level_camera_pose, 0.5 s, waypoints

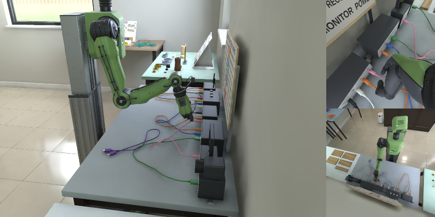R 151 589 1231, 36 78 51, 6 53 -85, 9, tips 16 31 107, 18 64 108, 6 44 68, -10 41 60. Base. Camera 663, 0 41 91, 100 0 0
R538647558536578551506553415009t500500500i500500500m500500500r500500500 B500500500

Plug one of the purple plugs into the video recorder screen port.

R535645562533577554521550416010t501500500m500500505r500500506
